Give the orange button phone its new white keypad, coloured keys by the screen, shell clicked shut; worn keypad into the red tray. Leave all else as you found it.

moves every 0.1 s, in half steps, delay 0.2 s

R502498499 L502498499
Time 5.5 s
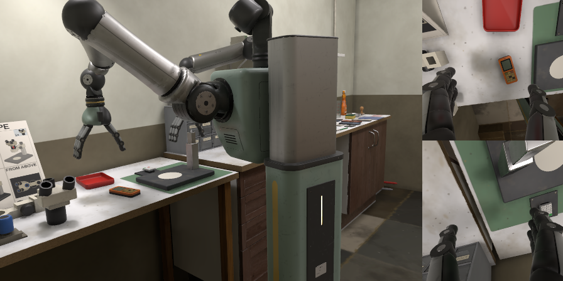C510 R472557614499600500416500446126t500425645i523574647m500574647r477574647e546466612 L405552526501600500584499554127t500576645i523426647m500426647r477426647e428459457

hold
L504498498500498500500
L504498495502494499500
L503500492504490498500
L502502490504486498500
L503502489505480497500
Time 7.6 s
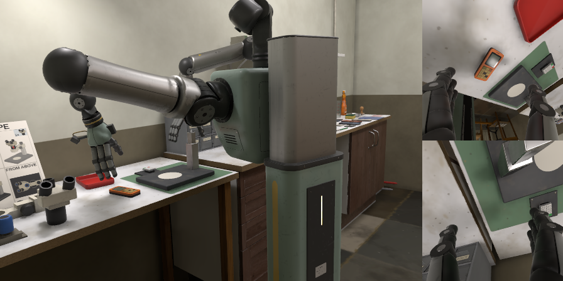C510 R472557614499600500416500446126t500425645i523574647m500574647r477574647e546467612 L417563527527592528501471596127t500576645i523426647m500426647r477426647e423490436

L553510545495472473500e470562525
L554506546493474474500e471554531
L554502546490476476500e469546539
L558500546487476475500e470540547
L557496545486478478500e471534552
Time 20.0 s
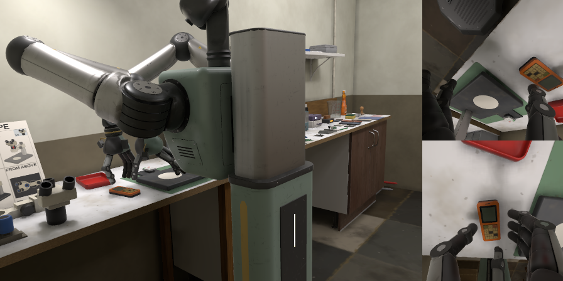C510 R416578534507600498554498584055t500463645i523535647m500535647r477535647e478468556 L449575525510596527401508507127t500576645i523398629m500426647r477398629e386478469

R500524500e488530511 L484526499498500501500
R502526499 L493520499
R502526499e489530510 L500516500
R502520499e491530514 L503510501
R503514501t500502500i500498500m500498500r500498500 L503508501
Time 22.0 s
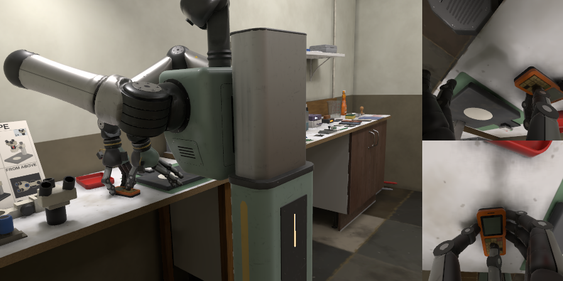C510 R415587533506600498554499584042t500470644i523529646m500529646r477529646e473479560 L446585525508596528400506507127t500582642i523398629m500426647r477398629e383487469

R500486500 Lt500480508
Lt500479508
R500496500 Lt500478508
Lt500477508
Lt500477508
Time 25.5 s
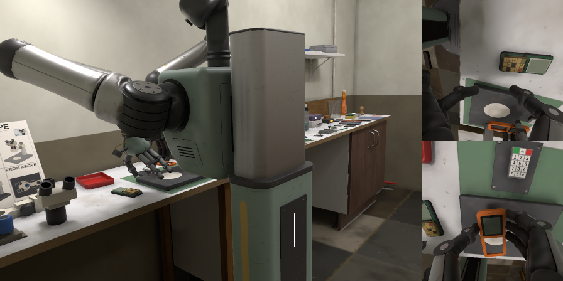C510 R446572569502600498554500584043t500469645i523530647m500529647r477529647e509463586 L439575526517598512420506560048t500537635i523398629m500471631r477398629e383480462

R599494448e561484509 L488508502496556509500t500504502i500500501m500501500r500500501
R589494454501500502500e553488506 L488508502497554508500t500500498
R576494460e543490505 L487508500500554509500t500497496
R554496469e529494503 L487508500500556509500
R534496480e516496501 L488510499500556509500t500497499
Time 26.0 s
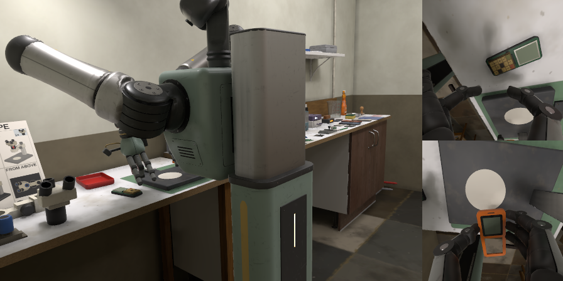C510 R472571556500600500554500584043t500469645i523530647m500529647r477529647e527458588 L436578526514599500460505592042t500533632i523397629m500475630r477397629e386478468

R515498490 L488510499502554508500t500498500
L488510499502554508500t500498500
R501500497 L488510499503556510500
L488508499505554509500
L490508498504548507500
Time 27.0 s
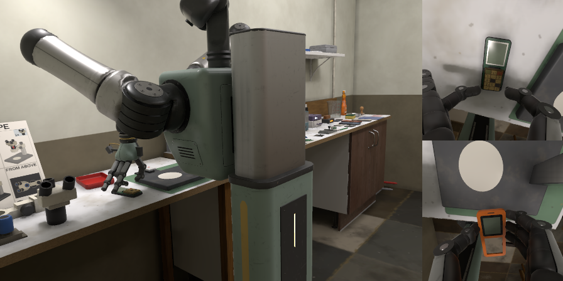C510 R480570552500600500554500584043t500469645i523530647m500529647r477529647e531457588 L429583526499600499550502587038t500529629i523398630m500473630r477398629e391473475

L501500497500502500500
hold
hold
hold
hold
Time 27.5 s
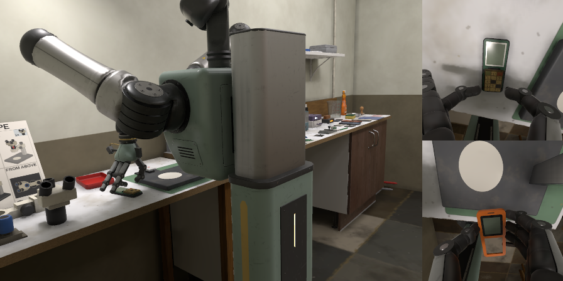C510 R480570552500600500554500584043t500469645i523530647m500529647r477529647e531457588 L429583526499600499553502584038t500529629i523398630m500473630r477398630e391473475

hold
R501498497
L499498498
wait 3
L501506497
L498512496
L498516496499500498500
L499516498
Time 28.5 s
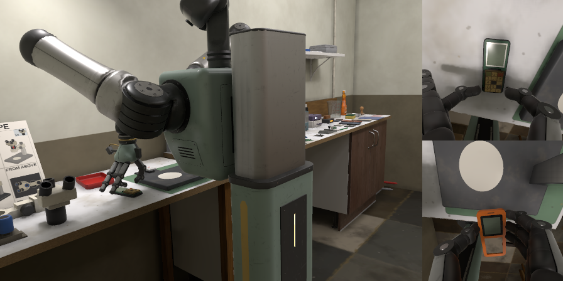C510 R480570552500600500554500584043t500469645i523530647m500529647r477529647e531456588 L428584526499600499553502584038t500529629i523398630m500473630r477398630e391473475

L499516498
L501514497
L502512499
L502508499
hold
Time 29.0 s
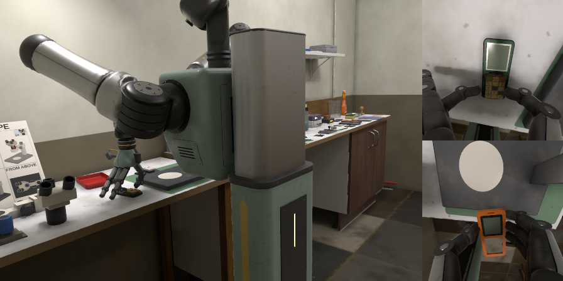C510 R480570552500600500554500584043t500469645i523530647m500529647r477529647e531456588 L428588525500600498553502585038t500529629i523398630m500473630r477398630e390476476

hold
Lt500499500m500501500
Lt500495500m500505500
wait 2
Lt500497500m500505501
Lt500497500
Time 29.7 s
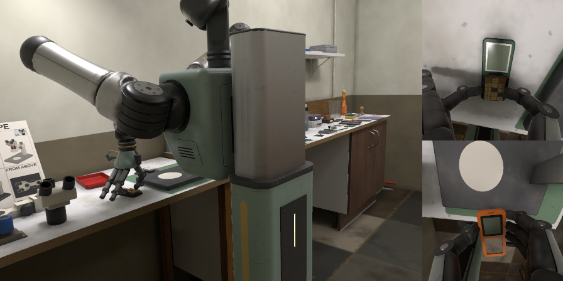C510 R480570552500600500554500584043t500469645i523530647m500529647r477529647e531456588 L428589526500600498553502585032t500526629i523398630m500477630r477398630e390477477

Lm500505500
Lt500500499m500502499
Lt500499498i500503503m500504497r500503503
L502498499i500505504r500505504
L502494499t500497498i500506505m500505498r500506505
L502488499i500506505r500506505
L501484497t500496499i500506505r500506505
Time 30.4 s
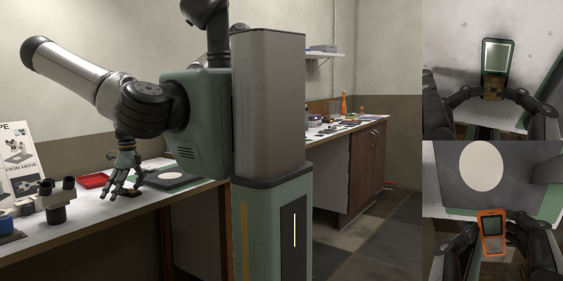C510 R480570552500600500554500584043t500469645i523530647m500529647r477529647e531456588 L428589526500600498553502585028t500525629i523400631m500480630r477400631e390477477

L499484498
L499484498i500502501r500502501
L502484499
L502484499
L502486499
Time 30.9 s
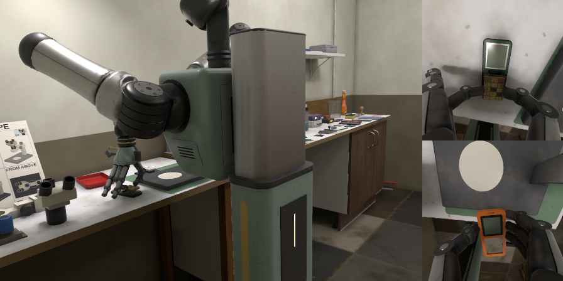C510 R480570552500600500554500584043t500469645i523530647m500529647r477529647e531456588 L428586526500600498553501585028t500525629i523407638m500480631r477407638e390475475

L502490499
L501494497
hold
hold
hold
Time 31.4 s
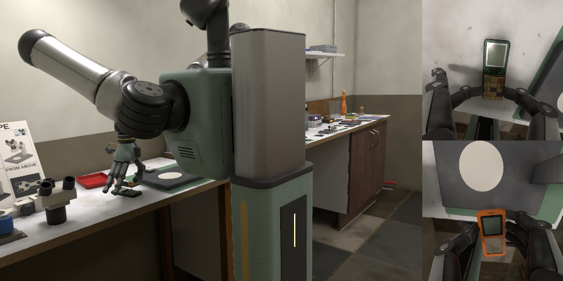C510 R480570552500600500554500584043t500469645i523530647m500529647r477529647e531456588 L428583526500600498553502585028t500525629i523411640m500480631r477411640e390474474

L494496505498494501500
L483494516498486501500e504496507
L469490527500474500500e504498507
L457488538500464500500
L444484548498456501500
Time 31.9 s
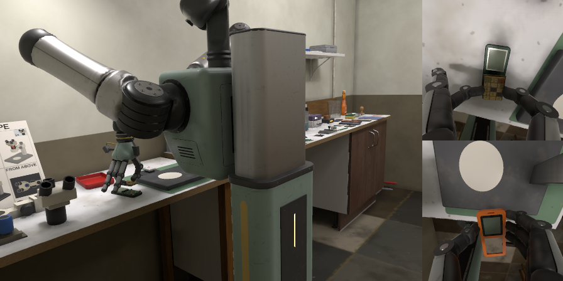C510 R480570552500600500554500584043t500469645i523530647m500529647r477529647e531456588 L425582528499600497547502588028t500525629i523411640m500480631r477411640e391473475

L436482554499450503500
L433484558499448503500
L433488558498446501500
L433492558498446501500
L433498558498448501500
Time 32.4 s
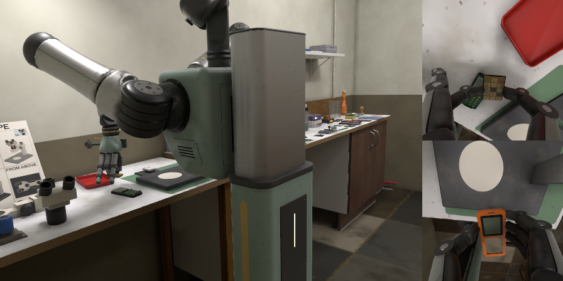C510 R480570552500600500554500584043t500469645i523530647m500529647r477529647e531456589 L409578542500600496504504600028t500525629i523411640m500480631r477411640e391475478

L433502558498446501500e520526551
L435506557500448500500e523530553
L441506551500454500500
L448506543500460500500
L466504529501472502500
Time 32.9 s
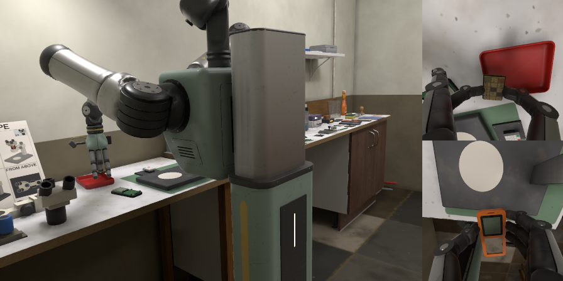C510 R480570552500600500554500584043t500469645i523530647m500529647r477529647e531456588 L391579558504600495456506590028t500525629i523411640m500480631r477411640e395481489

L482500516501484502500
L490498507501492502500
L495498503501496502500
L499500498
hold
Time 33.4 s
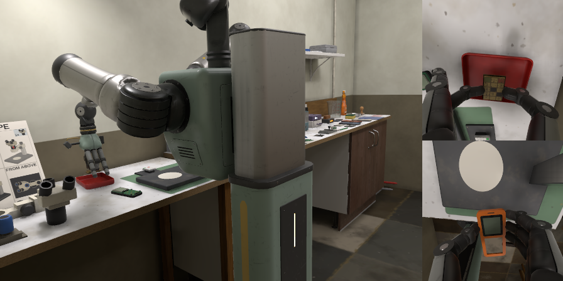C510 R480570552500600500554500584043t500469645i523530647m500529647r477529647e531456588 L384579565504600495440506580028t500525629i523411640m500480631r477411640e399487497

L501498497500500500500
hold
hold
L505504497
L508510498
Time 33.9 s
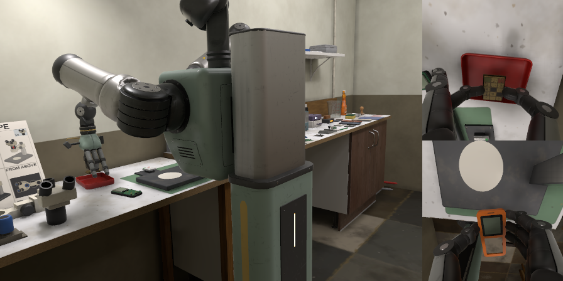C510 R480570552500600500554500584043t500469645i523530647m500529647r477529647e531456588 L383580565504600495439506579028t500525629i523411640m500480631r477411640e400487498

L509518500
L507524501500502500500
L506528499
L504530498
L501526497
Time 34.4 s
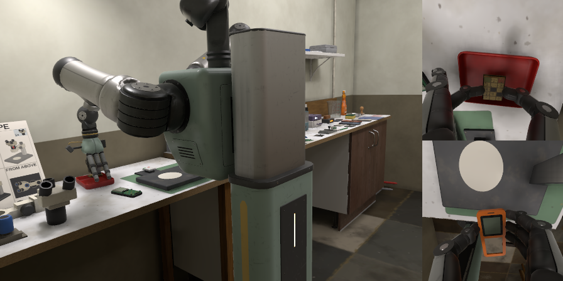C510 R480570552500600500554500584043t500469645i523530647m500529647r477529647e531456588 L385584565504600495440507580028t500525629i523411640m500480631r477411640e399489498

L498518496
L501510497500500500500
L501506497t500498499i500496497m500504498r500496497
L502504499t500499500i500499499m500502500r500499499
Lt500501500i500499500m500499500r500499500
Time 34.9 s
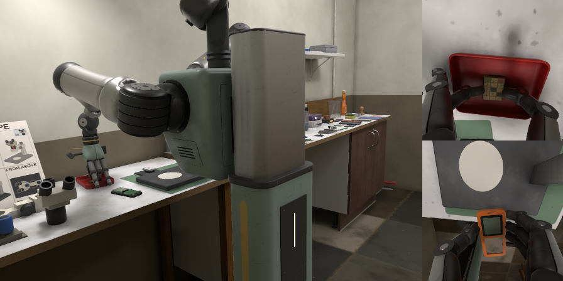C510 R480570552500600500554500584043t500469645i523530647m500529647r477529647e531456588 L385590565504600495440507580028t500525629i523411640m500480631r477411640e399493499

hold
Lt500502500
L501498497t500502500m500498500
Lt500504500i500501501m500496500r500501501
Lt500505500i500496497m500494500r500496497
Lt500503500i500491494r500491494
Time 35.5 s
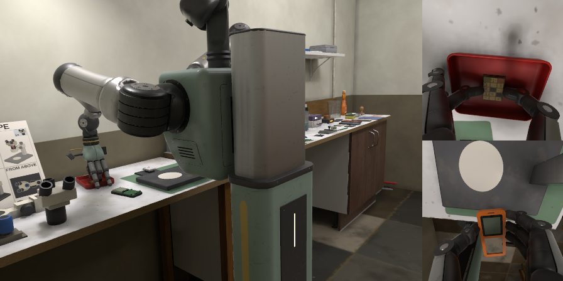C510 R480570552500600500554500584043t500469645i523530647m500529647r477529647e531456588 L385590565504600495440507580030t500526629i523411640m500479631r477411640e399493499

Lt500501500
Li500491493r500491493
Li500493494r500493494
hold
Li500497497r500497497
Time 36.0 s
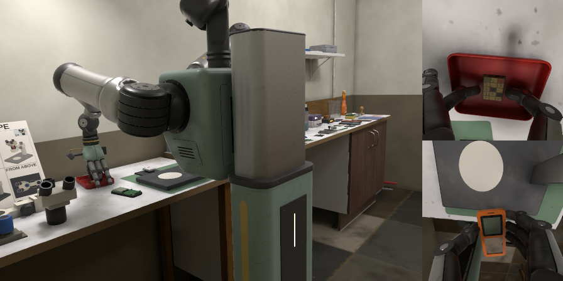C510 R480570552500600500554500584043t500469645i523530647m500529647r477529647e531456588 L385590565504600495440507580039t500529629i523403634m500473631r477403634e399493499

hold
Li500499499r500499499
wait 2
L501496497
L501492497
L501482497
L504474498
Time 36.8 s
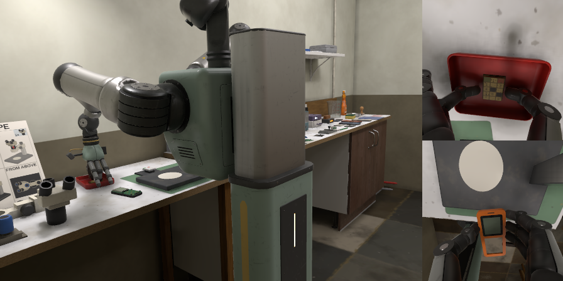C510 R480570552500600500554500584043t500469645i523530647m500529647r477529647e531456588 L385590565504600495440507580039t500529629i523398629m500473631r477398629e399493499

L506466499500502500500
L511460503500508500500
L522462511500518500500
L534466521500528500500
L547476530501540502500
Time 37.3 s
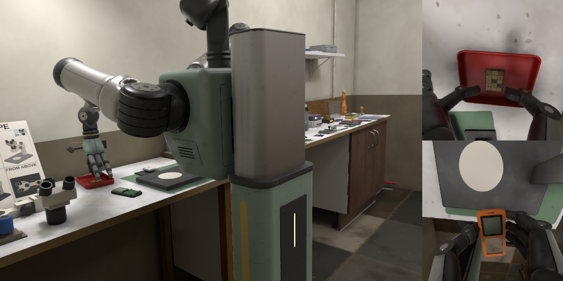C510 R480570552500600500554500584043t500469645i523530647m500529647r477529647e531456588 L386583566504600495442507581039t500529629i523398629m500473631r477398629e400489499

L560484536503550501500
L566488540503556501500
L566490540503556501500
L566492540503556501500
L565498538503556501500
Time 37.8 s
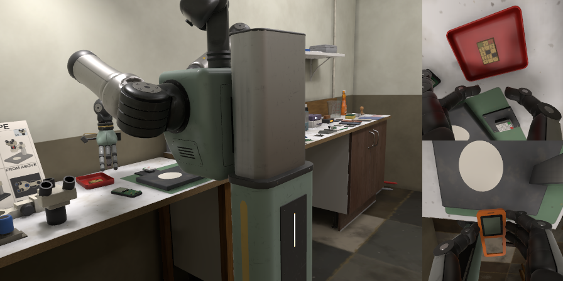C510 R480570552500600500554500584043t500469645i523530647m500529647r477529647e531456588 L399577574501600495477505597039t500529629i523398629m500473631r477398629e409484505

L563504539502554499500
L563508539502554499500e544518533
L562512537503556501500e542526532
L562514537504556498500e544526531
L556512534504550498500
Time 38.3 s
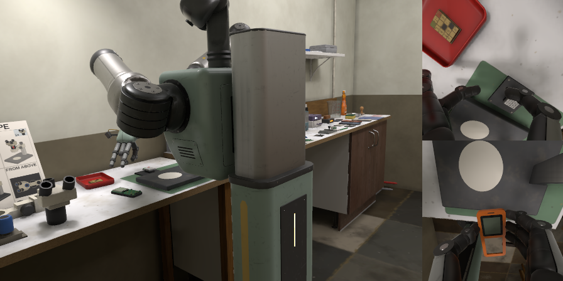C510 R480570552500600500554500584043t500469645i523530647m500529647r477529647e531456588 L416578586499600496529504596039t500529629i523398629m500473631r477398629e422484514

L549508529502542499500
L534506518502528499500
L519502510502516499500
L508500503502508499500
L504500500500504500500
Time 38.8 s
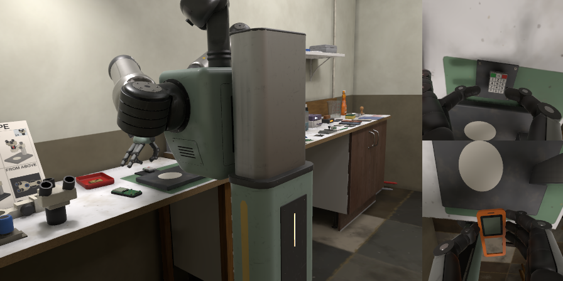C510 R480570552500600500554500584043t500469645i523530647m500529647r477529647e531456588 L430581594499600498566502575039t500529629i523398629m500473631r477398629e433488520

hold
hold
hold
hold
hold
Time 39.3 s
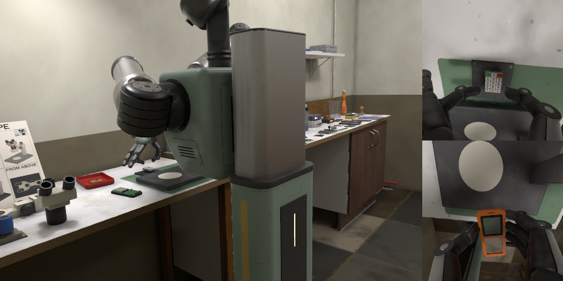C510 R480570552500600500554500584043t500469645i523530647m500529647r477529647e531456588 L431581595499600499569502573039t500529629i523398629m500473631r477398629e434488521

L500498496
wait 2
L499504494
L500510491
L501516493e489520501
L502518495e493524504
L500518496e497520504
L500514496
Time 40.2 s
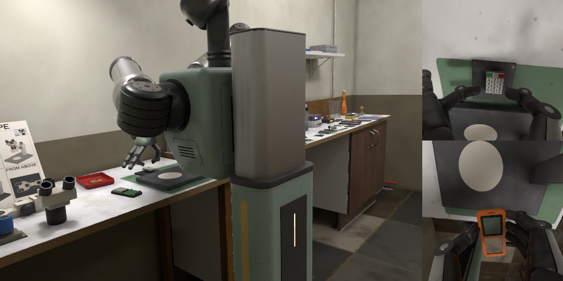C510 R480570552500600500554500584043t500469645i523530647m500529647r477529647e531456588 L431584595499600499569501573039t500529629i523398629m500473631r477398629e433490521

L501510497
L501506497
hold
hold
Lt500498500m500502500
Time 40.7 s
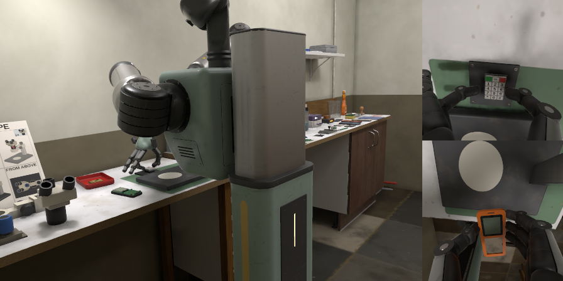C510 R480570552500600500554500584043t500469645i523530647m500529647r477529647e531456588 L431588594499600499569502573039t500529629i523398629m500473631r477398629e432493521

Lt500495500m500505500
hold
Lt500496500m500505500
Lt500497500m500505500
Lm500505500
Lt500497500m500505500
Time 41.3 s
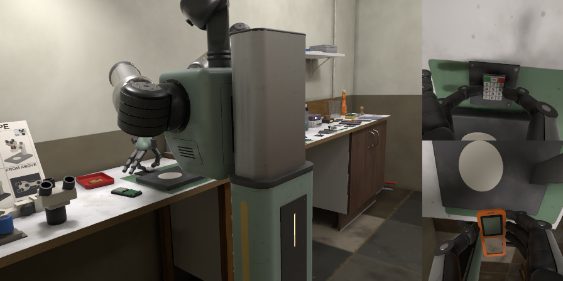C510 R480570552500600500554500584043t500469645i523530647m500529647r477529647e531456588 L431588594499600499569502573030t500525629i523398629m500477631r477398629e432493521

Lt500500499i500501501m500503498r500501501
Lt500499498i500505504m500504497r500505504
L501498497i500506505r500506505
L501494497t500497498i500506505m500506498r500506505
L500486496i500506505m500505499r500506505
L500482496t500496499i500507505r500507505
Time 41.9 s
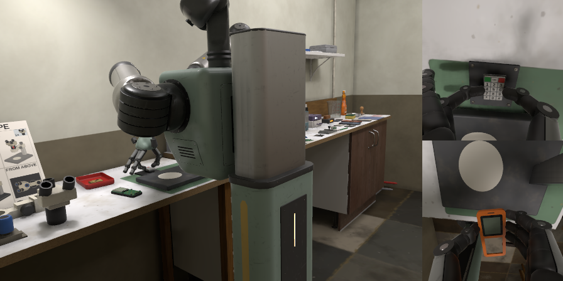C510 R480570552500600500554500584043t500469645i523530647m500529647r477529647e531456588 L431588595499600499569502573028t500525629i523402633m500480630r477402633e432493521

L498482496
L501484497i500505503r500505503
L501484497i500505503r500505503
L501484497
L500486496
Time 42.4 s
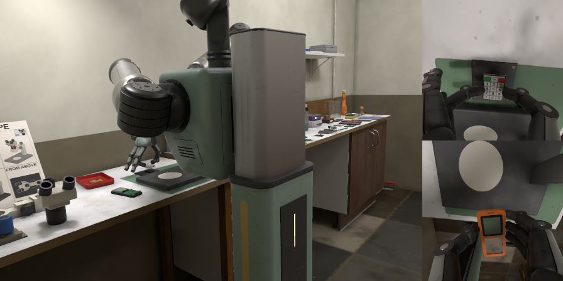C510 R480570552500600500554500584043t500469645i523530647m500529647r477529647e531456588 L431584595499600499569502573028t500525629i523410639m500480631r477410639e432490521

L500490496
hold
L501496497
hold
hold
L499498485
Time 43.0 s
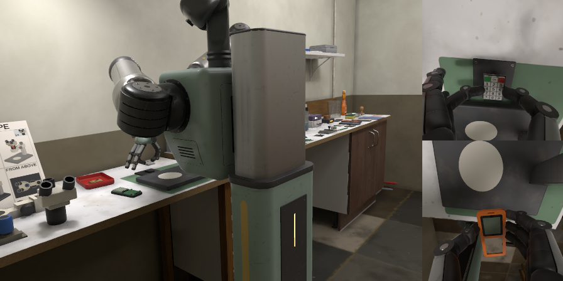C510 R480570552500600500554500584043t500469645i523530647m500529647r477529647e531456588 L431581594499600499569502573028t500525629i523413640m500480631r477413640e433489520

L499496471500498500500
L496492450500496500500
L495490430500494500500
L495488412500492500500
L496486403500492500500
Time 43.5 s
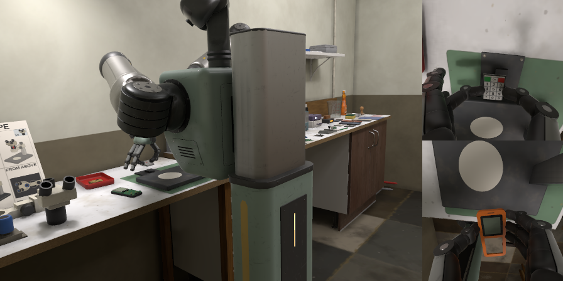C510 R480570552500600500554500584043t500469645i523530647m500529647r477529647e531456588 L431581587499600499567502574028t500525629i523413640m500480631r477413640e427485517

L496488398499492498500
L498492397499492498500
L497498395497492499500
L495502396498492501500
L496506398498492501500
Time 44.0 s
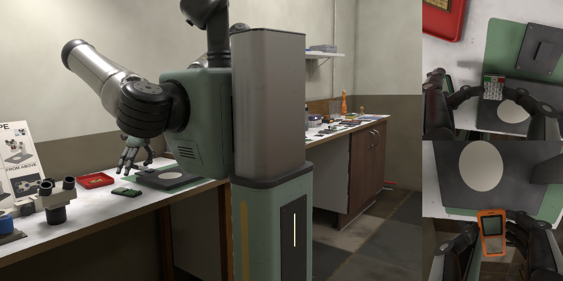C510 R480570552500600500554500584043t500469645i523530647m500529647r477529647e531456588 L430578561499600499562502579028t500525629i523413640m500480631r477413640e406477499

L496510398497492499500
L495514405497492499500
L496514414498494501500
L498516431500494500500
L499518451
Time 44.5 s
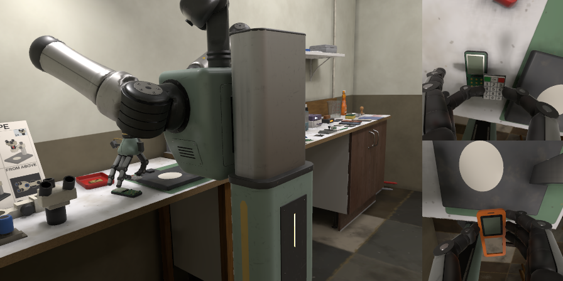C510 R480570552500600500554500584043t500469645i523530647m500529647r477529647e531456588 L428580537498600498556503583028t500525629i523413640m500480631r477413640e393477482

L501518472497498499500
L501516488
L501512497
hold
L502500499
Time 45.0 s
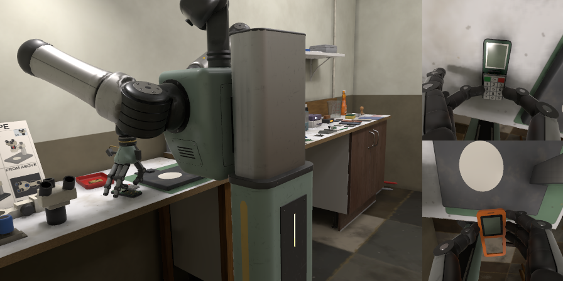C510 R480570552500600500554500584043t500469645i523530647m500529647r477529647e531456588 L428586526498600497554503584028t500525629i523413640m500480631r477413640e388479476

hold
hold
hold
hold
L501500502
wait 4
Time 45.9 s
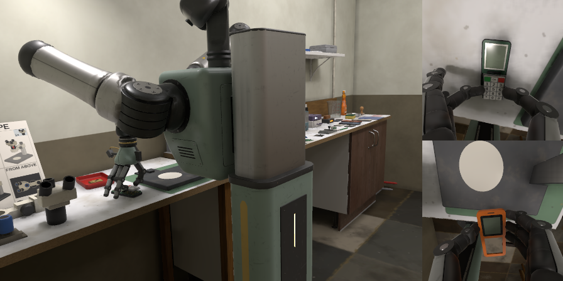C510 R480570552500600500554500584043t500469645i523530647m500529647r477529647e531456588 L428586526498600497554503584028t500525629i523413640m500480631r477413640e388480477

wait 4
L502500495
L503504494502502499500
L502506495
L501504497500500500500
L502504499
L502504499t500497499m500506497
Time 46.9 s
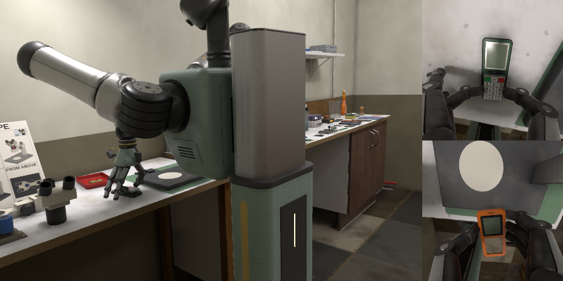C510 R480570552500600500554500584043t500469645i523530647m500529647r477529647e531456588 L428587525499600498554502584028t500525629i523413640m500480631r477413640e388481476

L501504497
L501504497
hold
L502502499
hold
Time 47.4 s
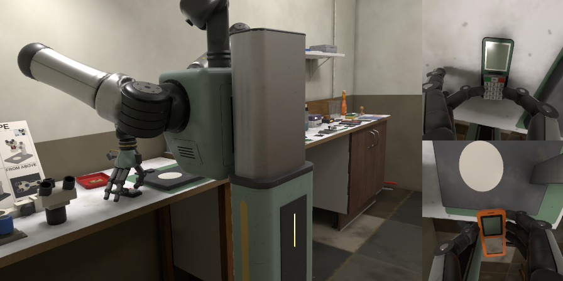C510 R480570552500600500554500584043t500469645i523530647m500529647r477529647e531456588 L428589525499600497554503584028t500525629i523413640m500480631r477413640e388482477

Lt500498499m500504498
Lt500499500m500502500
Lt500501500m500499500
hold
Lt500502500m500498500
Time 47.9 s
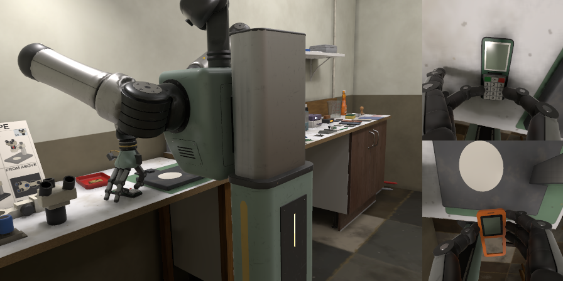C510 R480570552500600500554500584043t500469645i523530647m500529647r477529647e531456588 L428589525499600498554503584028t500525629i523413640m500480631r477413640e388482477

Lt500502500
Lt500504500i500492495m500495500r500492495
Lt500502500i500489492r500489492
Li500488491r500488491
Li500491493r500491493
Li500494495r500494495
Li500496497r500496497
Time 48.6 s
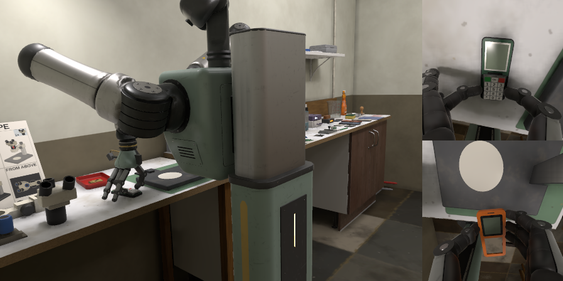C510 R480570552500600500554500584043t500469645i523530647m500529647r477529647e531456588 L428589525499600498554503584036t500528629i523404634m500475631r477404634e388482477

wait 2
L500496500
L500494500
L501488497
R501500497 L501484497e504486495
R490498494 L495474498
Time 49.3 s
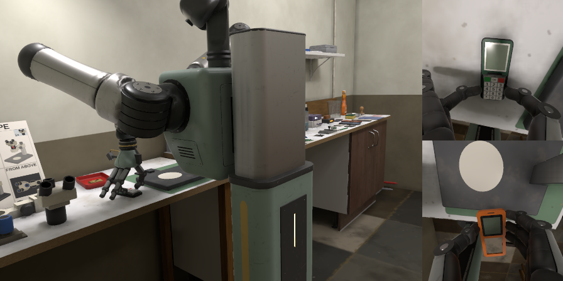C510 R480570552500600500554500584043t500469645i523530647m500529647r477529647e531456588 L428588526499600498554503584037t500528629i523397629m500474631r477397629e388482477

R475498491 L485466497t500501500m500498500
R450498483 L468456494t500504500m500495500
R429500476499500498500 L449450493502500499500t500508503m500492503
R410500470e413502467 L432446491t500511507m500489507
R399500467501498497500 L420446490t500512512m500488512
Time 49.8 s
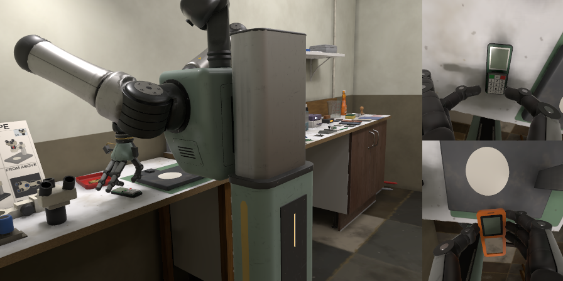C510 R474570550500600500554500584043t500469645i523530647m500529647r477529647e525456587 L424581525499600498554503584039t500529629i523397629m500473631r477397629e388477471

R396504464 L413448489t500511512m500490511
R396508466499500498500 L413452489500500500500
R396516469 L409456491502500499500t500503504
R398522470499500498500 L409462491e500490466
R403526470 L417468489e504490478
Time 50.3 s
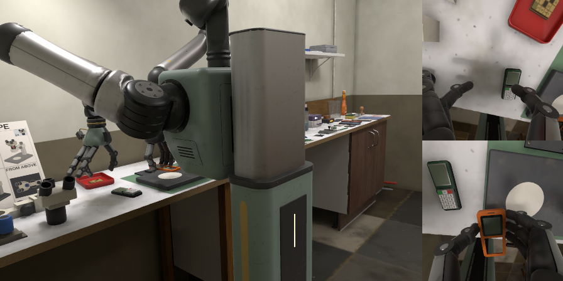C510 R447571541504600500553498585043t500469645i523530647m500529647r477529647e500459576 L403567523500600499554501584070t500544642i523397629m500457644r477397629e385472455

R408526471500500500500 L430472492501500502500e502492483
R427528477500500500500 L450480495
R446528483500500500500 L470486498
R470526491 L488494499
R487522498 L500496500
